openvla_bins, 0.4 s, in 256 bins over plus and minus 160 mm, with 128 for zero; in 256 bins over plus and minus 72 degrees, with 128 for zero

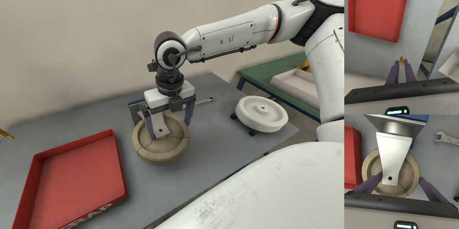R -6 50 440, 0 70 71, 89 -32 32, 128. L -535 19 351, 0 70 71, -66 54 -52, 18. Base. Head -29 46. Camera 451, 0 -70 -71

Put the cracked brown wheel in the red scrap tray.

128 128 128 128 128 128 227 128 128 128 128 128 128 0 128 128 128 128 128
